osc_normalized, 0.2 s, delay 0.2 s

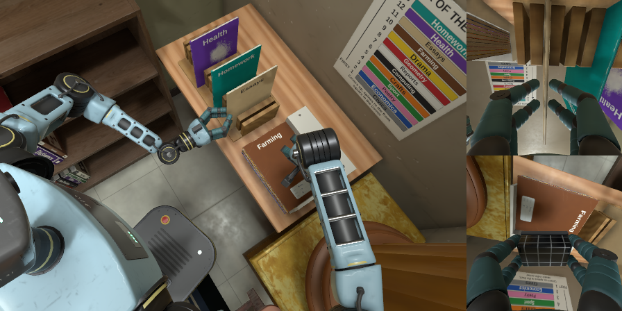R 547 -207 1034, 27 0 -96, 1 100 0, 67, tips 19 -41 132, 19 42 132, -19 42 132, -19 -41 132. L 551 72 898, 97 -24 1, 24 97 -3, 13, tips 19 15 131, 19 -14 131, -19 -14 131, -19 14 131. Base. Camera 246 -188 1724, 25 18 -95, 65 -76 3

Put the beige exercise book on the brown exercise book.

[-0.002, 0.002, 0.001, 0.000, 0.000, 0.000, 0.07, 0.000, 0.000, 0.000, 0.000, 0.000, 0.000, 0.000, 0.000, 0.000, 0.000, 0.000, 0.000, 0.005, -0.002, 0.002, 0.000, 0.000, 0.000, 1.00, 0.000, -0.026, 0.000, 0.000, 0.017, 0.000, 0.000, -0.008, 0.001, 0.000, -0.028, 0.001, 0.000, 0.000, 0.000]
